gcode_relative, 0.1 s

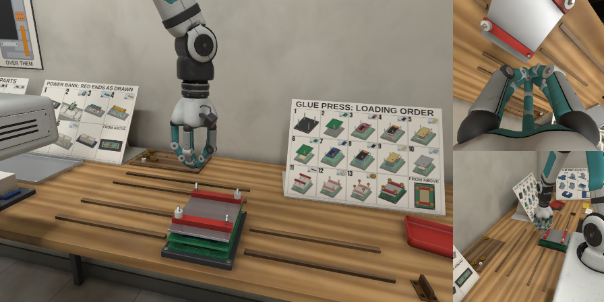R 344 -291 141, 1 1 -100, 32 95 1, 10, tips 0 -12 146, 13 -4 146, 8 11 146, -8 11 147, -12 -4 146. Base. Camera -199 -474 361, 93 19 -32, 21 -98 4

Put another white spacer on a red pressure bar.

G91 G1 X-4.7 Y-3.7 Z-0.2 A0.0 B0.0 C0.0 S0.0
